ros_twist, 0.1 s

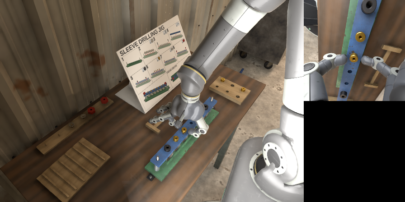R 361 -144 85, 0 0 -100, 100 -2 0, 31, tips 0 -28 158, 30 125 157, 0 26 160, -30 124 157. Base. Camera 217 410 816, 32 -62 -72, -88 -47 2

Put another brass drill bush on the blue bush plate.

twist: {linear: {x: -0.011, y: -0.049, z: 0.083}, angular: {x: 0.00, y: 0.00, z: 0.00}}
gripper: {position: 0.031}
thumb: {thumb_x: 0.000, thumb_y: 0.000, thumb_z: 0.000}
index: {index_x: 0.000, index_y: 0.000, index_z: 0.000}
middle: {middle_x: 0.000, middle_y: 0.000, middle_z: 0.000}
ring: {ring_x: 0.000, ring_y: 0.000, ring_z: 0.000}
cmd_vel: {linear: {x: 0.000, y: 0.000}, angular: {z: 0.00}}
